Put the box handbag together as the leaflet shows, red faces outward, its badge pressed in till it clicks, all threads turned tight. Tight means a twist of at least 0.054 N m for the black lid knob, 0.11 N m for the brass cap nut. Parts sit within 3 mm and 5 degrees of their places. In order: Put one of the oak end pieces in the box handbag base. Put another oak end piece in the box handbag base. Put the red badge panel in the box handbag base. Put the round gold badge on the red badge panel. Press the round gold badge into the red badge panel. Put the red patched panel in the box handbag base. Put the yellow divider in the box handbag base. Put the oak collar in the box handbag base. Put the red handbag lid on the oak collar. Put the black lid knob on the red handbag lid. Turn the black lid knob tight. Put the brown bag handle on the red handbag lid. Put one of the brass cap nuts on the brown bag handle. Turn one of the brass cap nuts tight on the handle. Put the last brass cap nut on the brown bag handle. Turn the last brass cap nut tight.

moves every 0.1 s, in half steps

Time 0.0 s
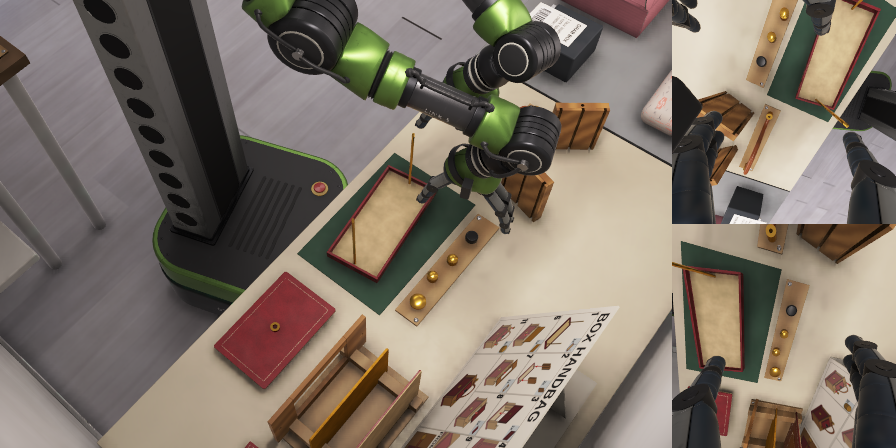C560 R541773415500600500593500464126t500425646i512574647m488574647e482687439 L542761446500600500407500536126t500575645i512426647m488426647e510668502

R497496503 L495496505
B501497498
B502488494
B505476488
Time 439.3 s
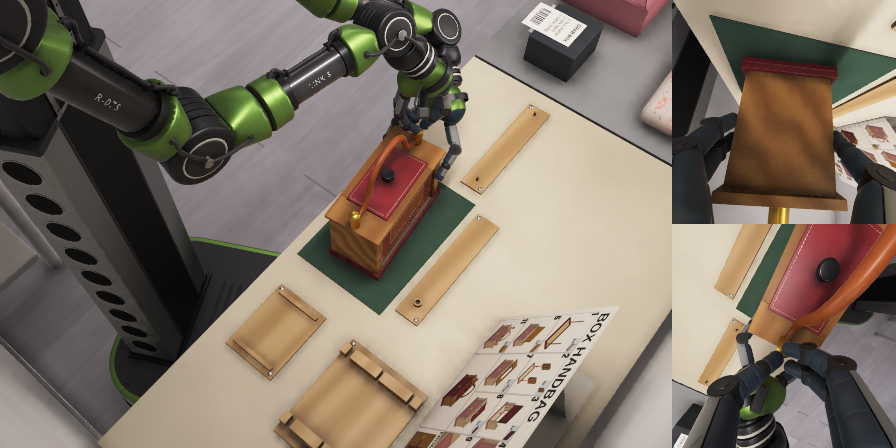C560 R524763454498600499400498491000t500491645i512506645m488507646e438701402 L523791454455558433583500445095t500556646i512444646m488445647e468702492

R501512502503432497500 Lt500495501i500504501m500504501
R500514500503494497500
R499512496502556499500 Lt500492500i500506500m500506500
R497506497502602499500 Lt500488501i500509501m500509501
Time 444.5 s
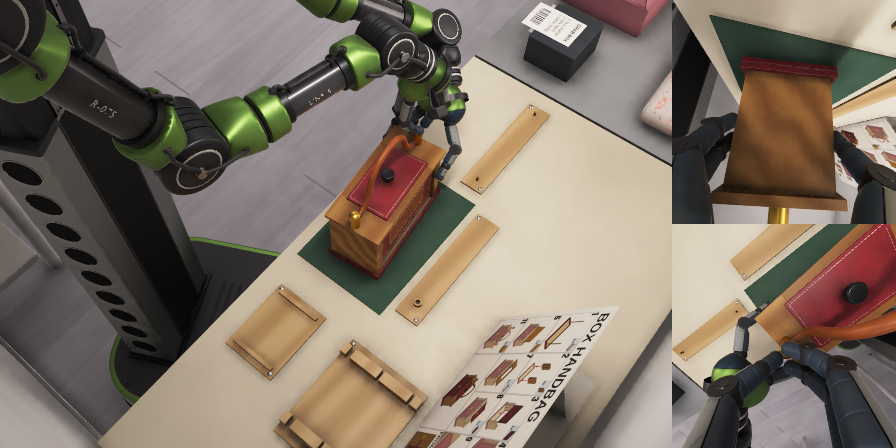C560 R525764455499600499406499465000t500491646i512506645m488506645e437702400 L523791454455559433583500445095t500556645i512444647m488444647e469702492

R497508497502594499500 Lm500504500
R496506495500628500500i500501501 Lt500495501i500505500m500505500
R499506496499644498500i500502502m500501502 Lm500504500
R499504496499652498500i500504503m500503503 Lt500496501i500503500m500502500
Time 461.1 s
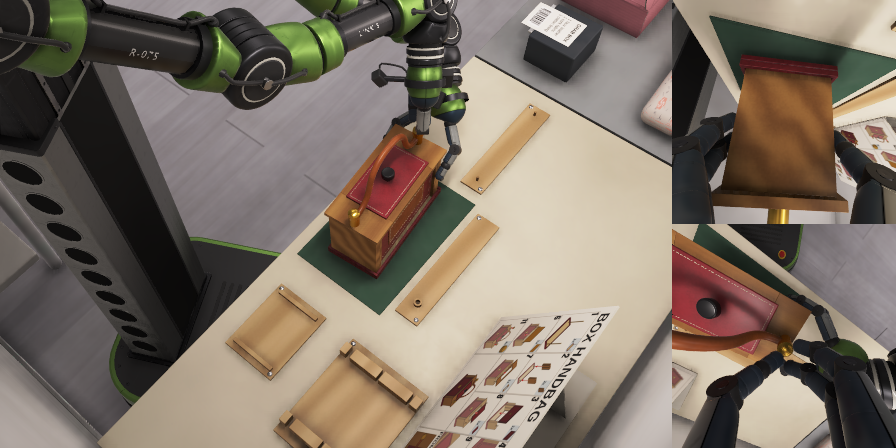C560 R524764454500600501493499600004t500491645i512517649m488506645e459683420 L523791454455559433583500445094t500556646i512444647m488445647e468703492

R499494498500358500500i500489497 Lt500490500i500509500m500508500
R499496498499350498500i500491497
R501498498499348498500
R500498500499346496500 Lt500492501i500506501m500505500
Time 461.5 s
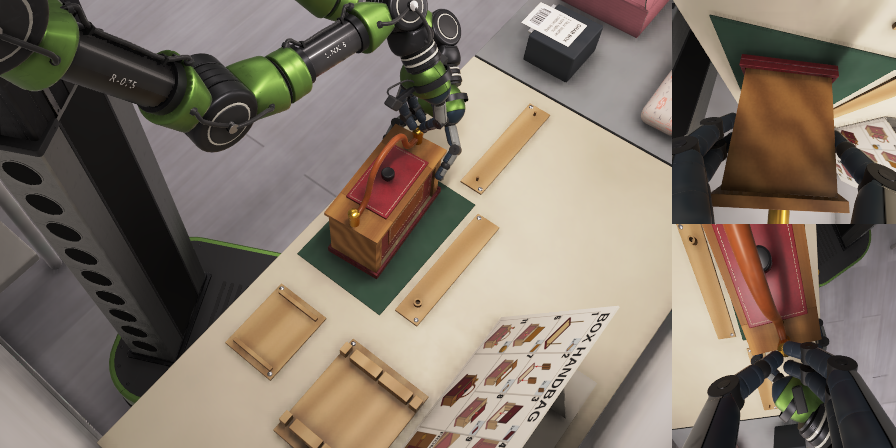C560 R524763455498600501428498569000t500491646i512508646m488506645e446694411 L523791454455559433583500445094t500556645i512445646m488445647e468702492

R500498500499346496500 Lt500495501i500505501m500504500
R499496502501352496500 Lt500496501i500504501m500503501
R501496502503360495500i500499500 Lt500497500i500503500m500502500
R501502502503386495500
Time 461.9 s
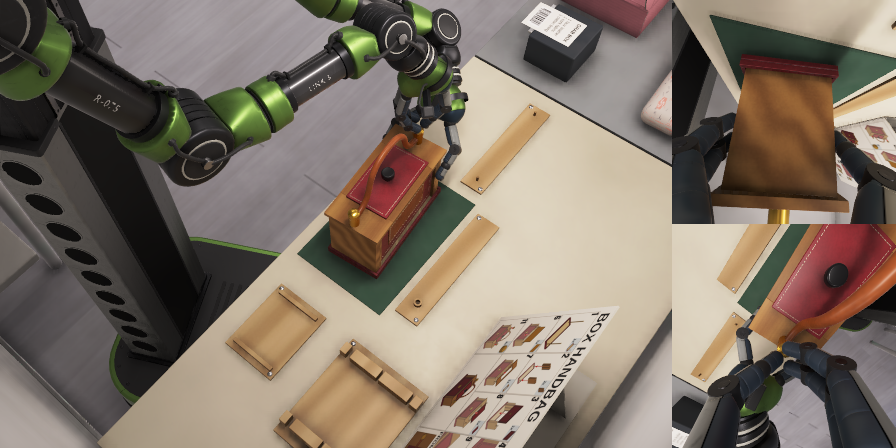C560 R524763455498600499401498483000t500491646i512506646m488506645e438701402 L523791454455559433583500445095t500557645i512444646m488444647e468702492

R502512499503430497500 Lt500495500i500505500m500504500
R500516500503490497500 Li500504501m500503501
R499512498502552499500 Lt500497501i500503501
R497506497500598500500 Lt500498501i500502501m500502500
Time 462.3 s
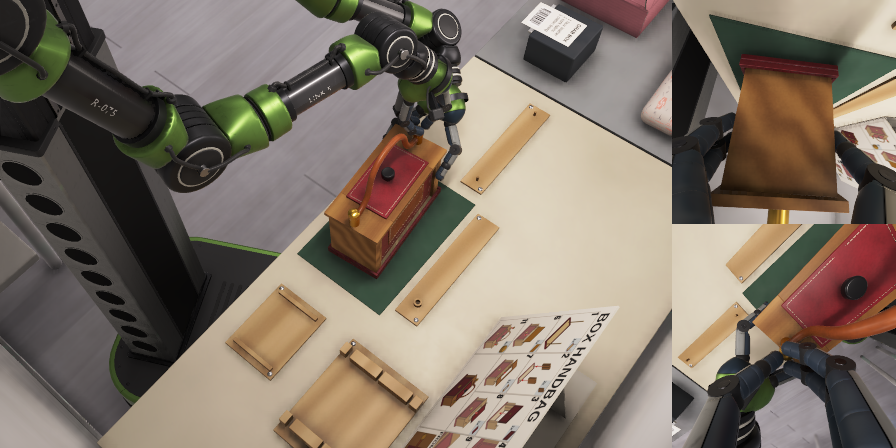C560 R525765455499600500402499479000t500491646i512506646m488506645e437701400 L523791454455559433583500445096t500557645i512444646m488444647e468702492

R496506495500628500500
R499504496499644498500i500501500m500501502 Lt500495501i500505501m500503500
R499504496499652498500i500502500m500503503 Lt500491501i500507501m500505501
R498504494499656498500t500501499i500503501m500504504 Lt500490501i500508501m500507501
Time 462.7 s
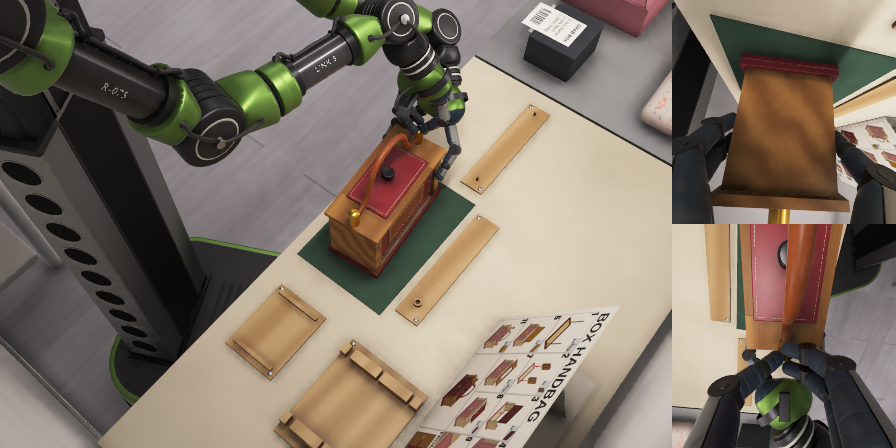C560 R524765454499600502416498554000t500491646i512506645m488505645e443697408 L523791454455559433583500445095t500556646i512444647m488445647e469702492

R498504494498656499500i500504501m500505504
R498504494496656499500i500501501m500506505
R496504495496656501500i500499500m500508504 Li500507500m500505500
R496502493496642501500t500499500m500510504
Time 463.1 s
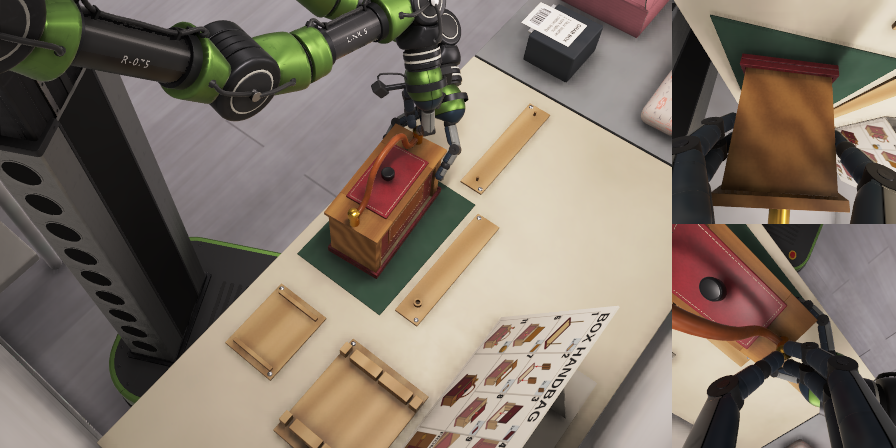C560 R524765455500600502487498599000t500491645i512508646m488508648e455686418 L523791454455559433583500445094t500556646i512445647m488445647e469702492

R493490491496598501500t500499501i500497499m500509502
R493484491i500495499m500500499 Lt500492500i500506500
R494484493t500499502i500493498m500495497 Lt500494501i500505501m500504501
R495488495498508501500t500500501m500494497 Lt500496501i500505501
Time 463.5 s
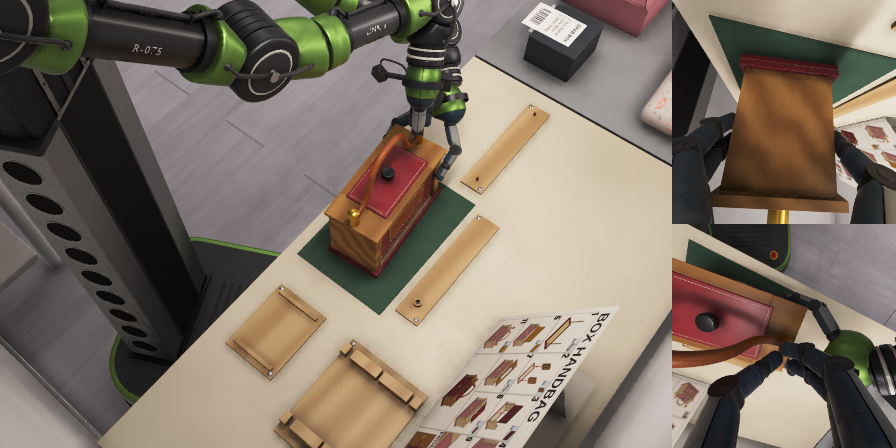C560 R524764454501600501518499598000t500490646i512504645m488511647e461680421 L523791454455559433583500445094t500556645i512444646m488445647e468703491

Rt500500499i500500499 Lt500497500i500504500m500503500
R498496499t500501499i500503501 Lt500495500i500505500m500504500
Rm500499500 Lt500491501i500508501m500506501
Rm500499500 Lt500493501i500506501m500504501
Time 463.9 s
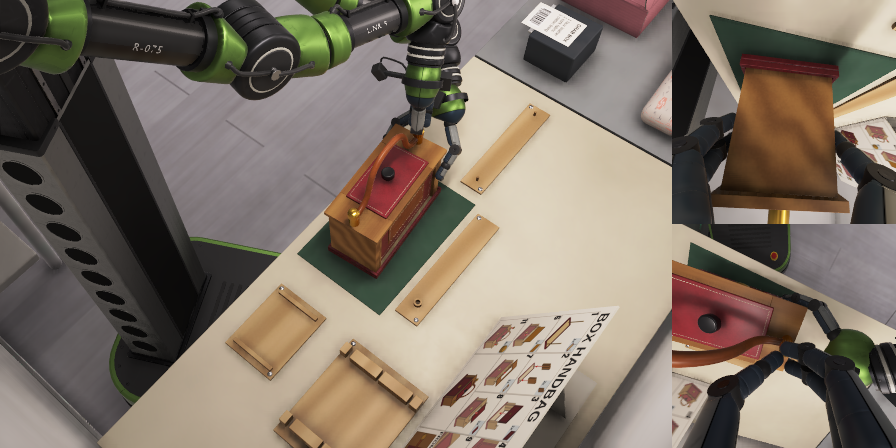C560 R524763454500600500520500598000t500491646i512505645m488507646e462680421 L523791454455558433583500445094t500556645i512444646m488445647e468702492

Lt500496501i500504501m500503501
Ri500501500 Lm500503500
Lt500494501i500506501m500504500
Lt500491500i500508500m500507500
Lt500490501i500509501
Li500508501
Lt500493501i500506501m500505501
Lt500495500i500505500m500504500
R498498499500488500500t500494500i500508501m500508501 Lt500496500m500503500
R500498500502450499500t500488500i500514501m500514501
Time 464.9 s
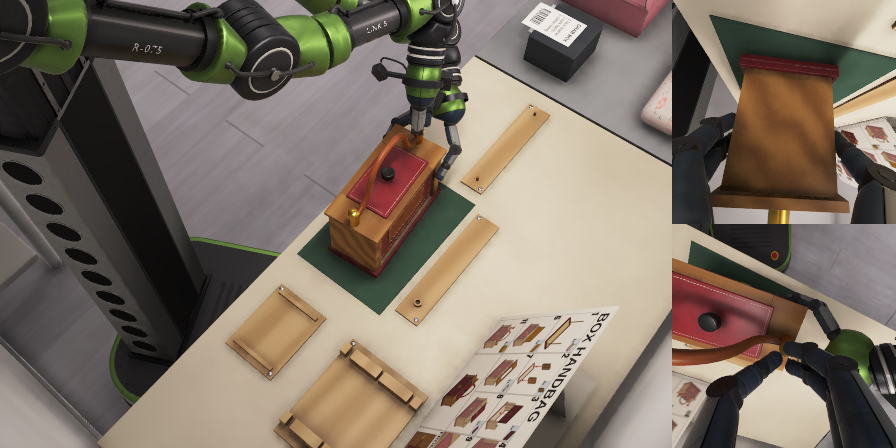C560 R524763454500600500517500599005t500488646i512510646m488510646e462680421 L523791454455559433583500445095t500556645i512444646m488445647e468702492

R501498502502412499500m500512501 Li500504501
R501498502500386500500 Lt500497501i500503501m500502501
R500498500499376498500 Li500502500m500501500
R499498498499372498500 Li500503500
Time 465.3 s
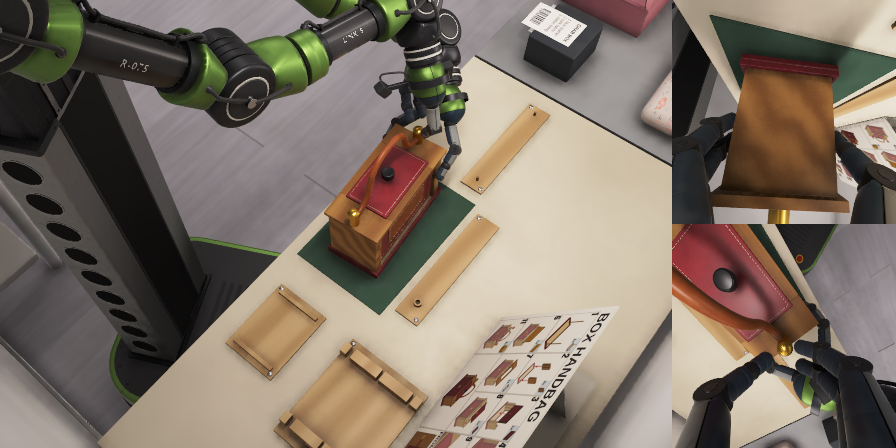C560 R525763455499600501456499590023t500479646i512520646m488520647e453688417 L523791454455559433583500445096t500557646i512444646m488444647e468702492

R498498499499370498500 Lt500495500i500505500m500503500
R498498499499370498500 Lt500491501i500507501m500506501
R498502499499384496500 Lt500492501
R499512498501420496500 Lt500494501i500505501m500505501
